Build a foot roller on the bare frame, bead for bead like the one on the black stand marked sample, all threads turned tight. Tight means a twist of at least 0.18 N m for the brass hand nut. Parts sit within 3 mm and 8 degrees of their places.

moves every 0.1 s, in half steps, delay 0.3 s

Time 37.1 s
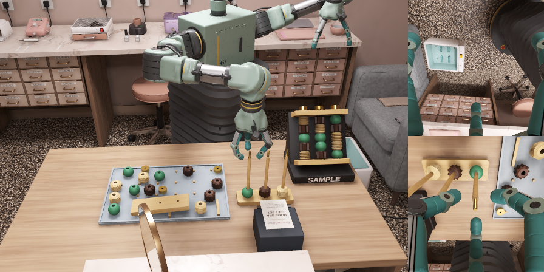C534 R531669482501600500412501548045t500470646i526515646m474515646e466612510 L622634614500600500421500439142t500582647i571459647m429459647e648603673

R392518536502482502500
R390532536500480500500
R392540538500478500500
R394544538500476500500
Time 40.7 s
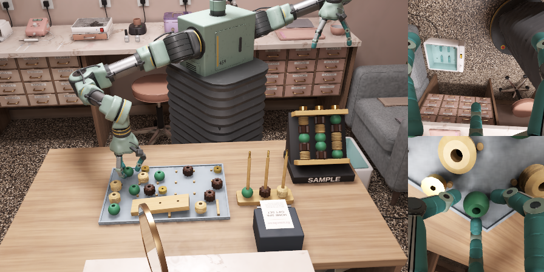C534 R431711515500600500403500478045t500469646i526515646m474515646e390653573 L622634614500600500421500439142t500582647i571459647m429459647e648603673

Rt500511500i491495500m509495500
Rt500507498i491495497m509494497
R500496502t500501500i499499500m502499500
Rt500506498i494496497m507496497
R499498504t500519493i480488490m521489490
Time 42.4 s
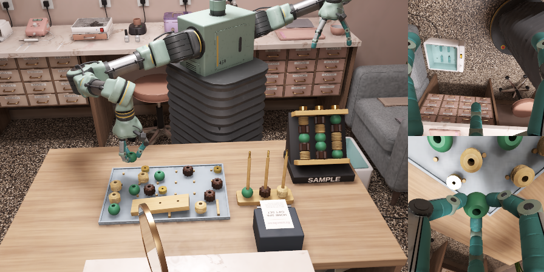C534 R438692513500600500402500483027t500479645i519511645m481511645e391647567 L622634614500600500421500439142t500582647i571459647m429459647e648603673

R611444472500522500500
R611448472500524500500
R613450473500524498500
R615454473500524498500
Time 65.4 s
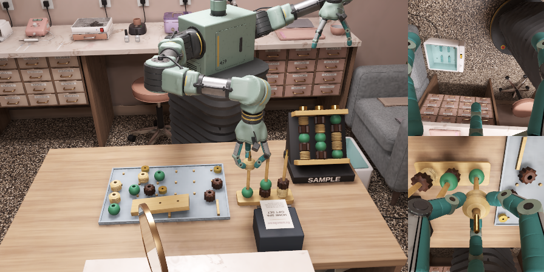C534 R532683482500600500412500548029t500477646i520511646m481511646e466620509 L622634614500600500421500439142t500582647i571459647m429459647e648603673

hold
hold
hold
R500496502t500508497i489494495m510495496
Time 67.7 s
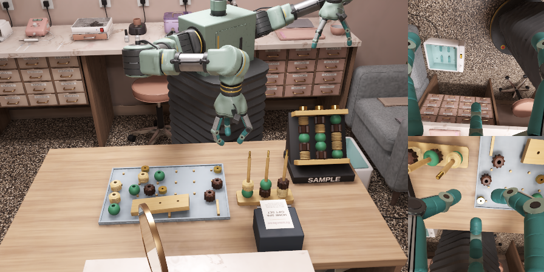C534 R514663488500600500408500540045t500469646i527515647m474515646e449610514 L622634614500600500421500439142t500582647i571459647m429459647e648603673

R404558538502480500500
R404560536500478502500
R406560536500480500500
R406560536500480500500
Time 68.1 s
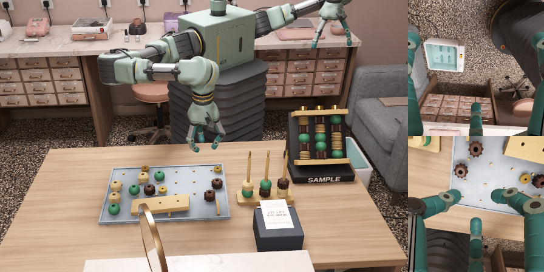C534 R496673495500600500404500527045t500469646i527515647m474515646e430618521 L622634614500600500421500439142t500582647i571459647m429459647e648603673

R406562536500482500500
R408562536500484502500
R415554533500488502500
R427544531500490500500e455538563
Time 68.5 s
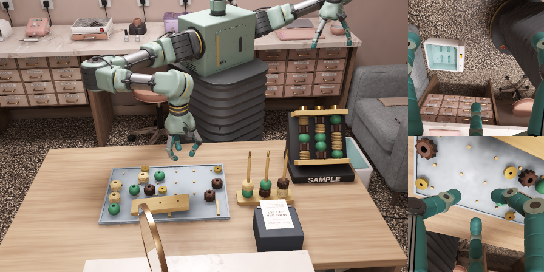C534 R478685502500600500401501514045t500469646i527515647m474515646e413628532 L622634614500600500421500439142t500582647i571459647m429459647e648603673

R455526520500494500500
R483508510
hold
hold
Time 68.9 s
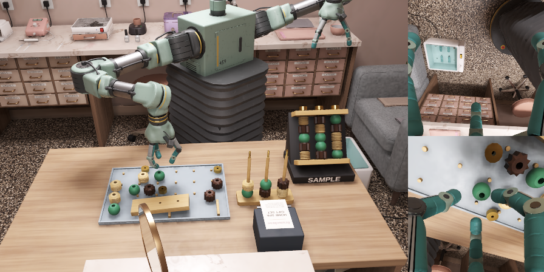C534 R461696508500600500400500505045t500469646i527515647m474515646e401636545 L622634614500600500421500439142t500582647i571459647m429459647e648603673

R500498502
R497508504
R497524504
R497538504
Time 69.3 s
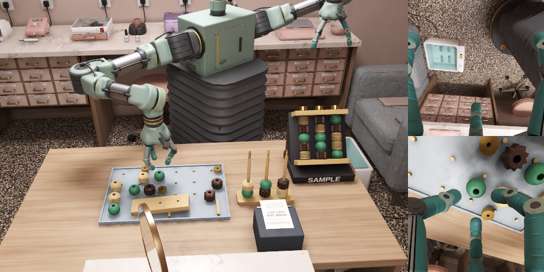C534 R459698509500600500400500503045t500469646i527515647m474515646e400637547 L622634614500600500421500439142t500582647i571459647m429459647e648603673

R499544504
R500544502500500500500
R500542502
R500530502
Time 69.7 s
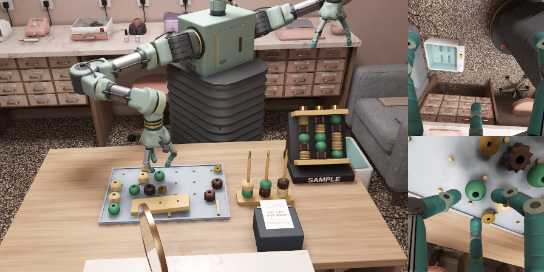C534 R458702509500600500400500504045t500469646i527515647m474515646e400638547 L622634614500600500421500439142t500582647i571459647m429459647e648603673

hold
hold
hold
R500498502t500503500i496498500m503498500
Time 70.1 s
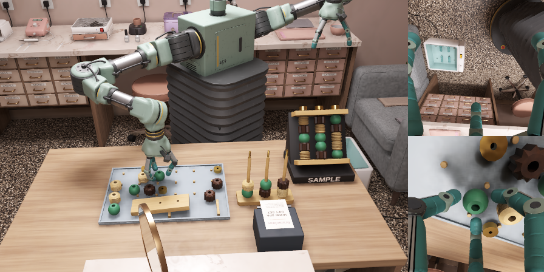C534 R458710509500600500400500504045t500469646i527515647m474515646e401637546 L622634614500600500421500439142t500582647i571459647m429459647e648603673

R500500502t500511500i490494500m510494500
Rt500511500i490494500
R500496502t500502499i496497498m504498498
Rt500510494i485491491m513493492
R500498502t500521488i473484481m525485482
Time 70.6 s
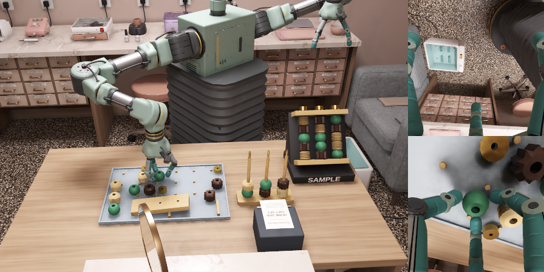C534 R458711509500600500400500504037t500473646i523513647m477513646e401637546 L622634614500600500421500439142t500582647i571459647m429459647e648603673

Rt500526485i468482476m531482478
R500494502t500520490i474485484m524486485
R500488502t500517492i477487487m522488488
R500478502
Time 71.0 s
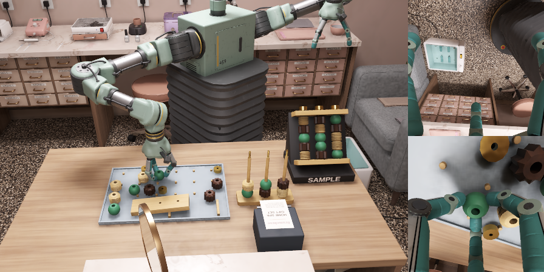C534 R458711509500600500400500504029t500477645i520511645m481511645e401637546 L622634614500600500421500439142t500582647i571459647m429459647e648603673

R502452502
R506424501500502500500
R525404495500506500500
R550398488500510500500t500519491i475485485m524487486
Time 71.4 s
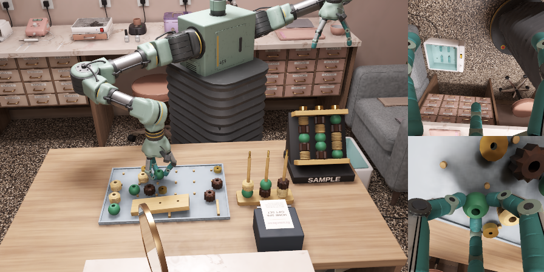C534 R458710509500600500400500504028t500477645i519511645m481511645e400637547 L622634614500600500421500439142t500582647i571459647m429459647e648603673

R573404479500512500500t500522489i472484481m527485482
R588412475500514500500t500524487i469482478m530483479
R596422474500516502500t500525486i468481476m531482477
R598426475500518500500
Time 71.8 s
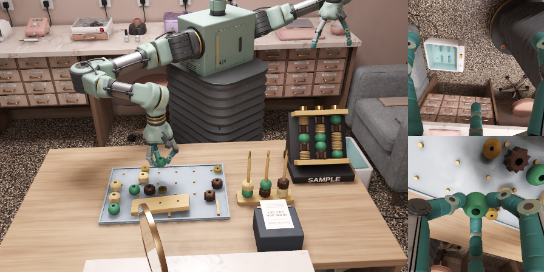C534 R463694508500600500400500507028t500478645i519511645m481511645e402635544 L622634614500600500421500439142t500582647i571459647m429459647e648603673

R602432473500518500500m530482478e590442431
R605436472500518500500e595440438
R607442470500518500500t500523488i471483480m527484481
R609446470500518500500t500525486i468481476m530482478
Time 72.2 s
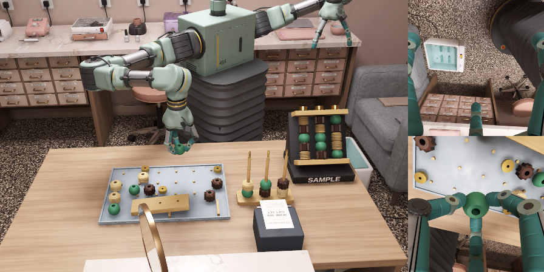C534 R480679502500600500402500517028t500478645i519511645m482511645e416626530 L622634614500600500421500439142t500582647i571459647m429459647e648603673

R611450470500518500500
R611454470500518500500
R613458469498518498500
R613464469498518498500
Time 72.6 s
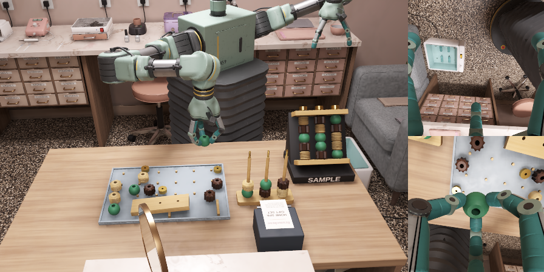C534 R501668496499600501404499529028t500478645i519511645m482511645e435615519 L622634614500600500421500439142t500582647i571459647m429459647e648603673

R615470469498516498500
R613478469498514500500
R605486472498512500500
R586492477498508500500
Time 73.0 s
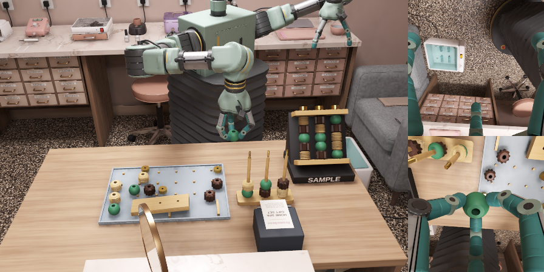C534 R523660490500600501409499540028t500478645i519511645m482510645e456609513 L622634614500600500421500439142t500582647i571459647m429459647e648603673

R552498487
R519498494498502498500
hold
hold
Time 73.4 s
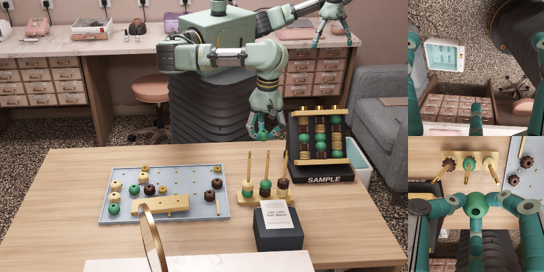C534 R543657484499600501412499548028t500478645i519511645m482510645e478606512 L622634614500600500421500439142t500582647i571459647m429459647e648603673

hold
hold
hold
R498498502
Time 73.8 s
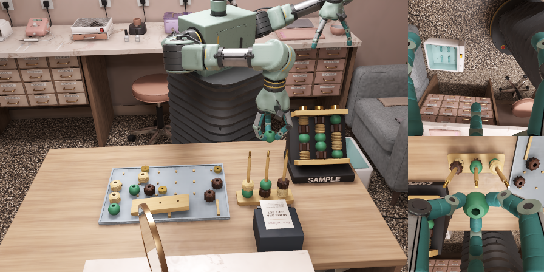C534 R546657484500600500413500548028t500478645i519511645m482510645e481606512 L622634614500600500421500439142t500582647i571459647m429459647e648603673

hold
hold
R496520497
R497542492
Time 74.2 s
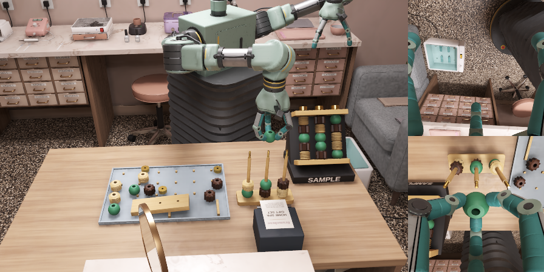C534 R546658483500600500413500548028t500478645i519511645m482510645e481606512 L622634614500600500421500439142t500582647i571459647m429459647e648603673

R497554494
R496548497
R498542502500500500500
R498540502t500520490i473485482m524485484
R498546502t500517492i477487486m521487488
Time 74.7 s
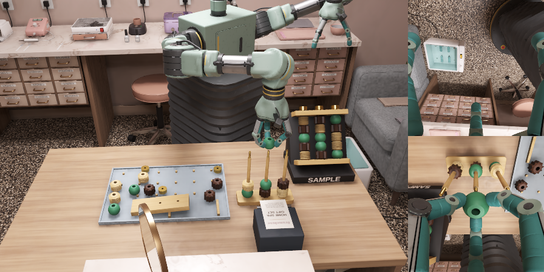C534 R546664482500600500413500548028t500478645i519511645m482510645e481610511 L622634614500600500421500439142t500582647i571459647m429459647e648603673

R498554502
R498568502
R498576502
R498576502
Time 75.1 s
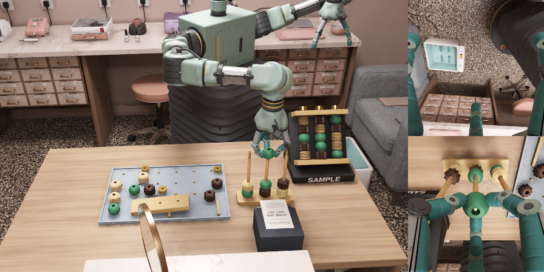C534 R545673482500600500413500549028t500478645i519511645m481510645e480615509 L622634614500600500421500439142t500582647i571459647m429459647e648603673

R498564502
R498538502
R498514502
hold
